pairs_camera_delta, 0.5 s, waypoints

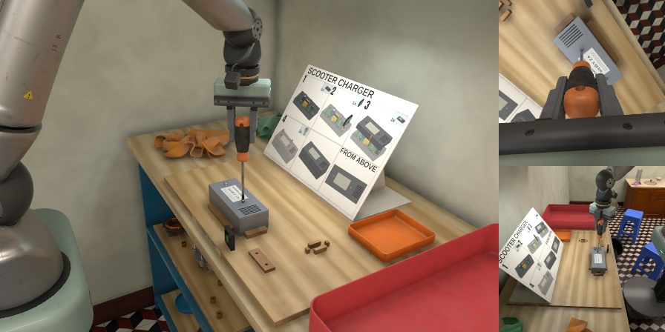R -14 -64 922, 0 89 45, -99 -5 10, 32. Camera 1391, 1 -89 -45

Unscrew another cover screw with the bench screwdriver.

position x=+23 y=-23 z=+10 rotation rx=+0.1 ry=+29.1 rz=+14.7 grip=-10
